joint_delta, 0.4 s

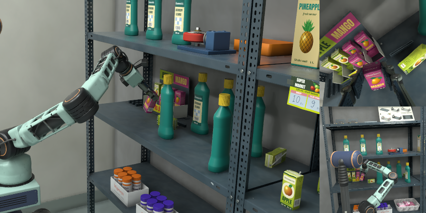R joints 62 62 117 102 -88 69 69, 639 21 131, 75 14 -64, -12 -93 -35, 45. Torso joints 43. Base. Camera -264 -1479 532, 52 82 -25, 85 -53 3

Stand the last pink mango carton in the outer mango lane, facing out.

R464475443493382456445498 T501 B500500500
